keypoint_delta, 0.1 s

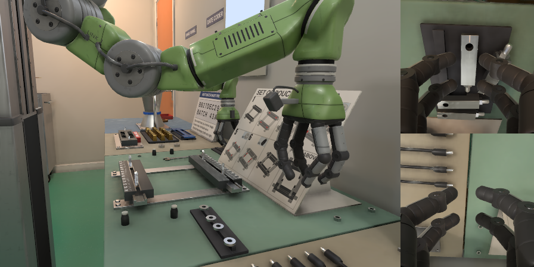R 180 144 430, 0 100 0, -41 0 91, 20, tips 18 -18 146, 18 18 146, -18 18 147, -18 -18 147. L 121 234 1100, 3 99 -10, 94 0 34, 25, tips 18 20 146, 18 -21 147, -18 -20 147, -18 21 147. Base. Camera 273, 0 18 98, 100 -1 0

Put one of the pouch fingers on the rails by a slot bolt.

R500500500t500500500i500500500m500499500r500500500 L500513500496500498505500501t500500500i500500500m500500500r500500500 B500500500
